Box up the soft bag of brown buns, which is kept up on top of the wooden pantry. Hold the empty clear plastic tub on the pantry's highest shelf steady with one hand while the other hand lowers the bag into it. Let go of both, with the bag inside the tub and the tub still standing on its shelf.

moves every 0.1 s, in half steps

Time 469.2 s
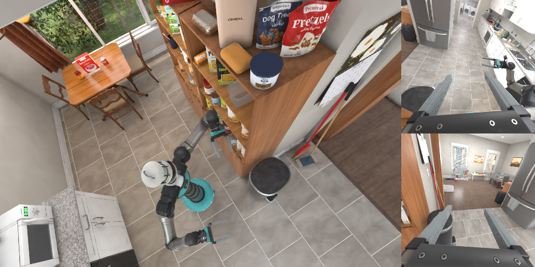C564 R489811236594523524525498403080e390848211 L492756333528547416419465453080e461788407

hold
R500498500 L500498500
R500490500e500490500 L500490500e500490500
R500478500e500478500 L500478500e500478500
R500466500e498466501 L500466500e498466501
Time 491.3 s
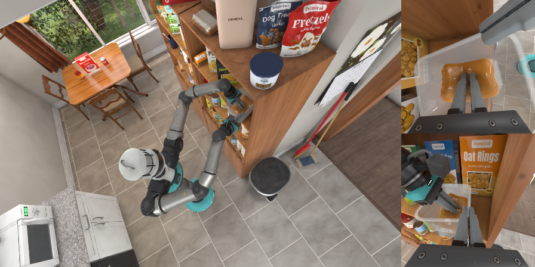C564 R521730385560537571574510433002e460725282 L525746403546588492426533442007e438724417

hold
L502500499
L500500500
hold
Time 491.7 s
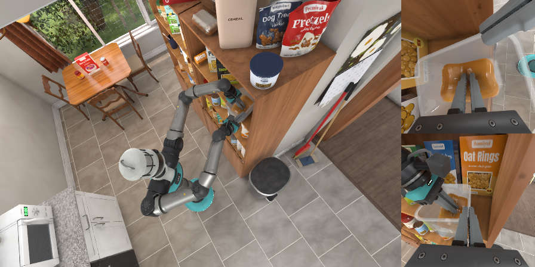C564 R521730385560536571574510433002e460725282 L525746403546588492426533442007e438724417

hold
hold
hold
L500500500500500500538
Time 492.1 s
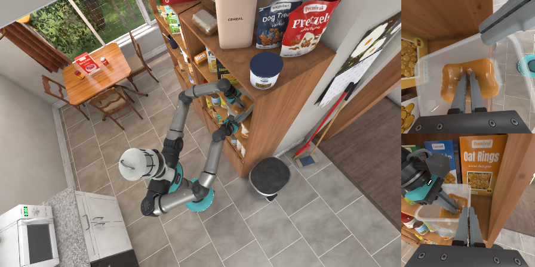C564 R521730385560536571574510433002e460725282 L524746403546588492426533442007e438724417

hold
hold
hold
hold
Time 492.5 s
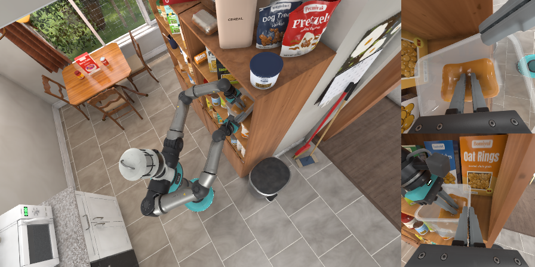C564 R521730385560536571574510433002e460725282 L524746403546588492426533442018e438724417

hold
hold
hold
L502502501
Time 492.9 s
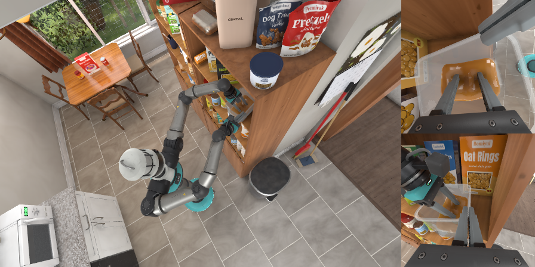C564 R521730385560536571574510433002e460725282 L524746402546588492426533442044e437724417

hold
L496488501499498496500
L486464502498494492500
L474444505496488491500
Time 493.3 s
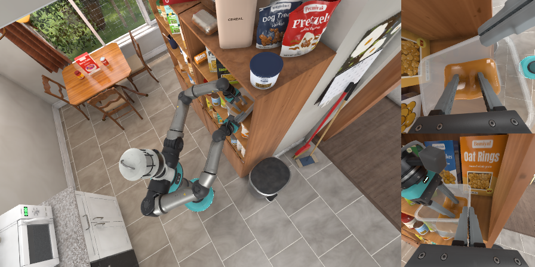C564 R521730386560536572574510433002e460725282 L523743403549587492428535440045e436725417

L463432508493480487500
R500500500500500500526 L457428511490474486500
L456432514490470486500
L463444510490466486500
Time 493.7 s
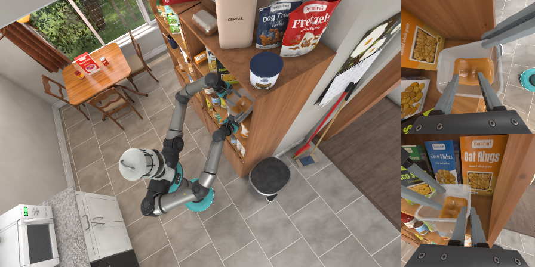C564 R521730386560536572574510434014e460725282 L515728405558581496443537426045e432725419

L472464505488464487500
L482482501489466489500
R500496500 L489494497489466489500
R496486493 L490498494489464489497
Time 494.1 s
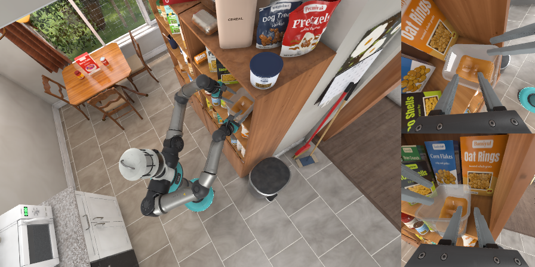C564 R521730386560536572574510434028e460725282 L510722405566575505468534412045e430729420

R486472479 L490500494489464489500e493510504
R476472457 L488498495489466489500e480496503
R465486431 L488498495489466489500e468486502
R459498414 L488500495486464487500e465478499
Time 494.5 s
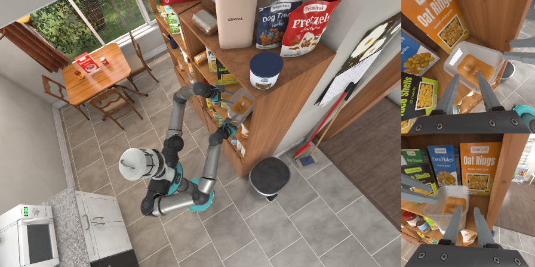C564 R518726379560536572574510433028e461722271 L508722405569571515491529405042e427729421

R457504408 L488500495487464489500e475482498
R456504410 L486500495489466489497
R456506410 L488500495489466489500
R465504431 L487500497488464487500
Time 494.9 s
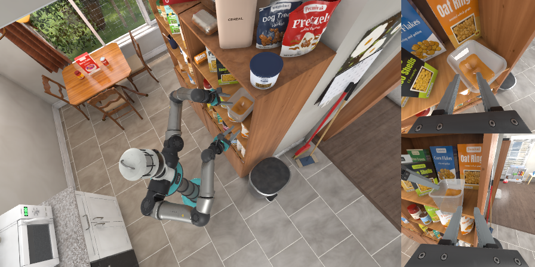C564 R507726357560536572574510433028e460723250 L505722403570566528522518404039e423725420

R483502465 L486500495488464487500e477466490
L487500497489464489500e471454485
L487500499487464489500e481458484
L487500497486466487497
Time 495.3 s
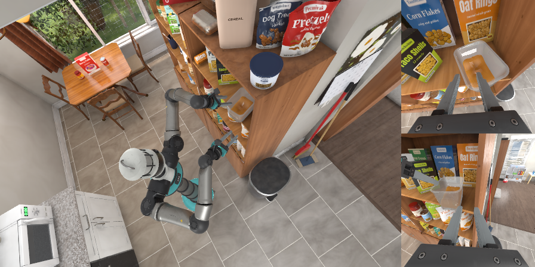C564 R505726353560536572574510433028e459723245 L502722403566563541548506412039e418717418

L486500493488466487500
L484500494489464489500
L484500494489464489500e487452474
R500500500 L489500497491474490500e481456474
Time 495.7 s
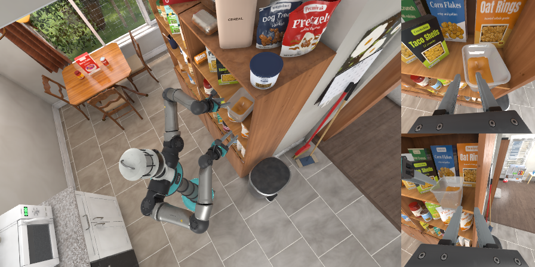C564 R505726353560536572574510433028e459723245 L499723401561561550566495425036e417710414

L493500498495488495500
hold
L501500502
hold
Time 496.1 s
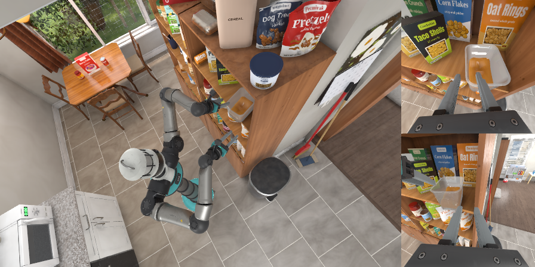C564 R505726353560536572574510433028e459723245 L498723401558561553572490432036e415707412

L508508506
L517524516
L523540525
L525550524500502500500
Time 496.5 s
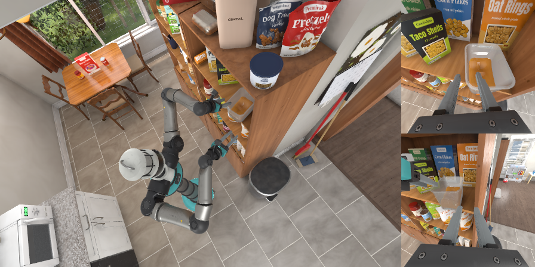C564 R505726353560536572574510433028e459723245 L501727404558561553572490432036e417710414

L519544516
L508530508
L502514501
L500506500
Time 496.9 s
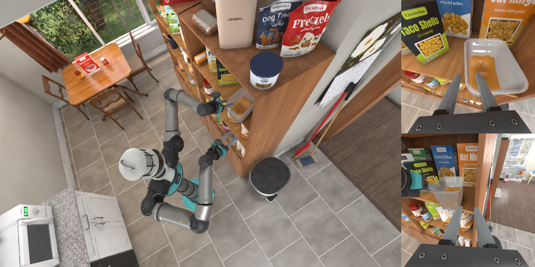C564 R505726353560536572574510433028e459723245 L504734406559561553572490431036e418715416

hold
hold
L500500500500500500491
hold
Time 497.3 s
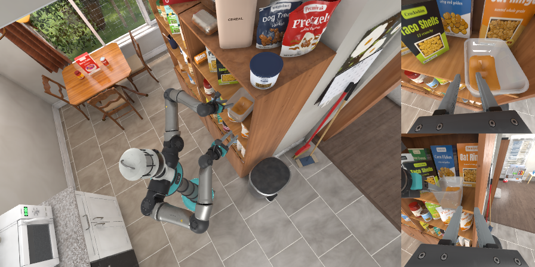C564 R505726353560536572574510433028e459723245 L504734406559561553572490431036e418715416

hold
L500500500500500500491
hold
L500500500500500500491
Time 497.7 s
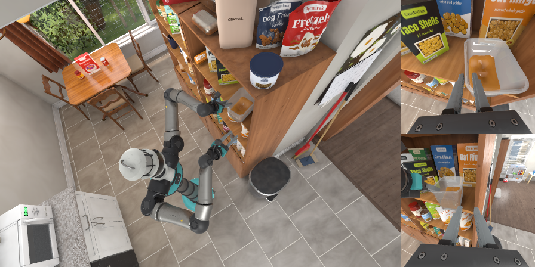C564 R505727353560536572574510433028e459723245 L504734406559561553572490431019e418715416

hold
L500500500500500500496
hold
L500500500500500500497
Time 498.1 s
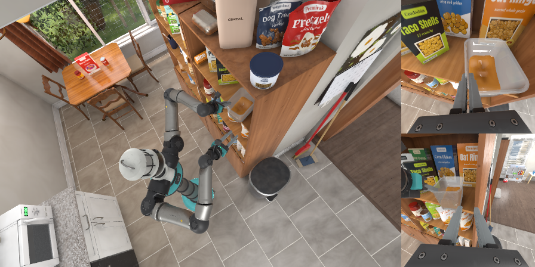C564 R505726353560536572574510433028e459723245 L504734406559561553572490431003e418715416

L501500502
L502500508500502500500
L506500515500504500500
L509500525501508502500
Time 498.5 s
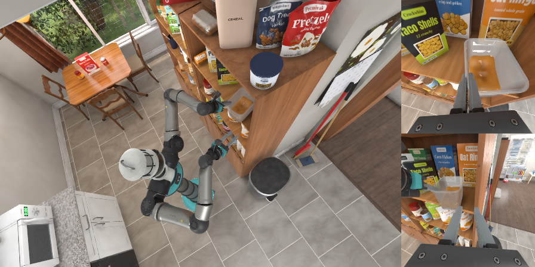C564 R505726353560536572574510433028e459723245 L504734408560561551570490430002e417716417

L511500534501510502500
L511502543500512500500
L512502546500514500500
L515502550501516502500
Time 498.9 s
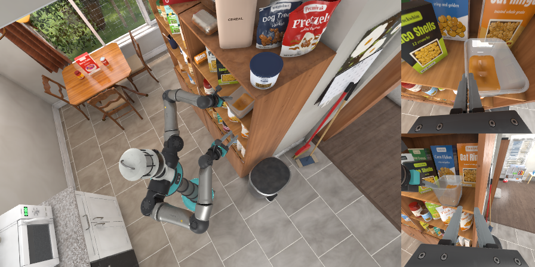C564 R505726353560536572574510433028e459723245 L507734416565561546563490423002e413721419

L517502549501516502500
L515502548501514502500
L513504542501512502500
L512504536499510502500
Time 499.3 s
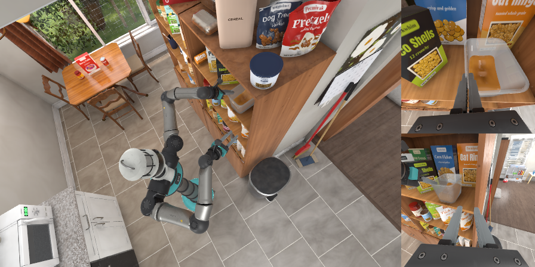C564 R505726353560536572574510433028e459723245 L510734425569561539555491417002e409725420

L510504528499508502500
L507504519501506502500
L503504512
hold
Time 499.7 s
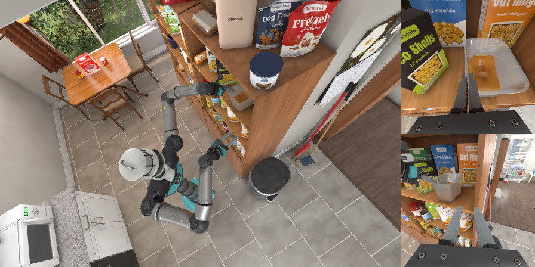C564 R505726353560536572574510433028e459723245 L512734430572561534550490414002e409726420

hold
hold
L501504502499498502534
hold
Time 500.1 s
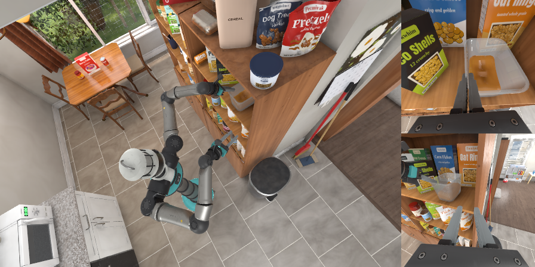C564 R505726353560536572574510433028e459723245 L512734430571561534550490414004e409726420

hold
L502500499500500500500
L499498498
hold
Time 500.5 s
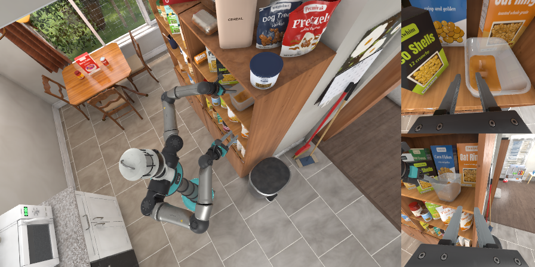C564 R505726353560536572574510433028e459723245 L512734430571562534550490414036e409726420

hold
hold
L493488496
L481466491
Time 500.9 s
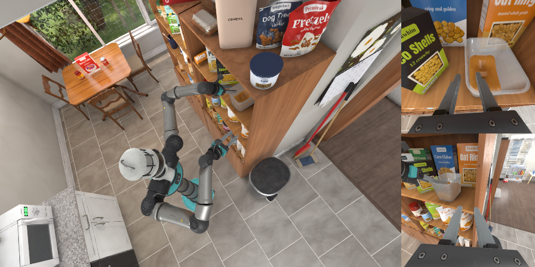C564 R505727353560536572574510433028e459723245 L511733430571562534550490414036e409726420

L469452485
L462450481
L450460474501500498507
L433474466501500496500
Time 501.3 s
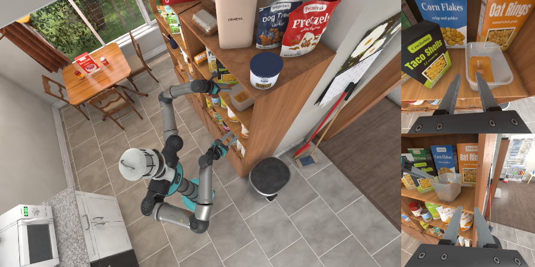C564 R505727353560536572574510433028e459723245 L503724426571561535550491414038e404723419

L417484460503500495512
L412490457503500495500
L414492457501500496506
L416494458501502496500e452536492
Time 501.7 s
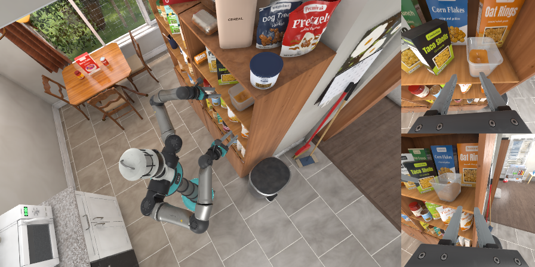C564 R505726353560536572574510433028e459723245 L487721418573557536550490414054e390726416

L436496467e478542504
L467498484499500498500
hold
L502502499
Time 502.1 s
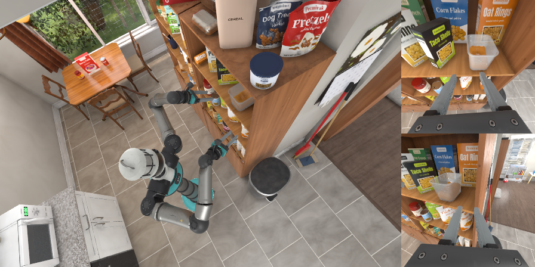C564 R505727353560536572574510433028e459723245 L476720413575555537550490414056e386732416

hold
hold
hold
R500500500
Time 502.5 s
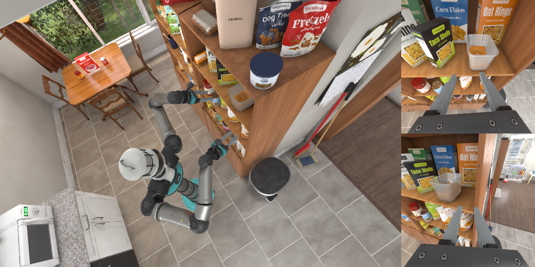C564 R505726353560536572574510433028e459723245 L476721413575556536550490414056e387732416

hold
hold
hold
hold
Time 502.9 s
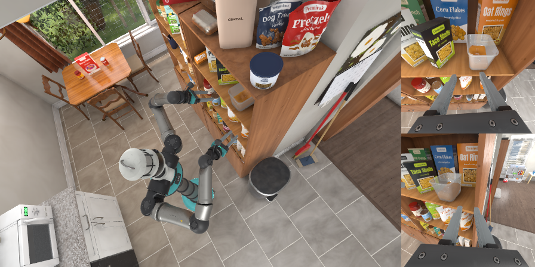C564 R505726353560536572574510433028e459723245 L476721413575556536550490414056e387732416

hold
hold
hold
hold
